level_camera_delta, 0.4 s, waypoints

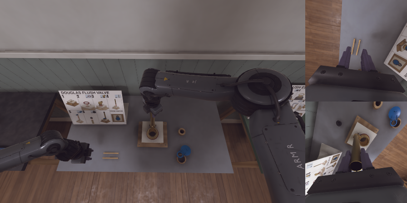R 0 631 265, 0 100 0, 63 0 -78, 28. L -363 773 63, 0 100 0, 0 0 100, 32. Base. Head 0 62. Camera 961, 0 88 47, 100 0 0

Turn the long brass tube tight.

R499500500500609501472 L500500500500501500500 B500500500
